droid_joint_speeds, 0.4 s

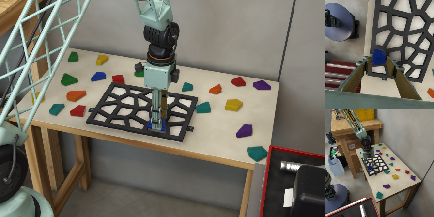R joints 20 40 118 0 23 69, 660 -234 907, 0 0 -100, 100 1 0, 54. Torso joints 161. Camera -609 -572 1935, 77 20 -60, 27 -96 2

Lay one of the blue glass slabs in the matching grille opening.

[0.00, 0.03, -0.01, 0.00, -0.02, 0.00, 0.77, 0.000]
